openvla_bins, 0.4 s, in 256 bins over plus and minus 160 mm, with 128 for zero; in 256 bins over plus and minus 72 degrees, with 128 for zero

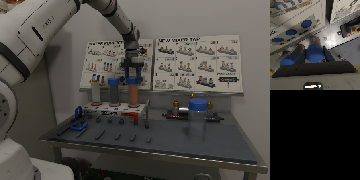R -10 -44 890, 4 97 25, 81 12 -58, 57. Camera 343, -4 -97 -25

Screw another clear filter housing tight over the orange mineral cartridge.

128 128 127 129 153 135 109
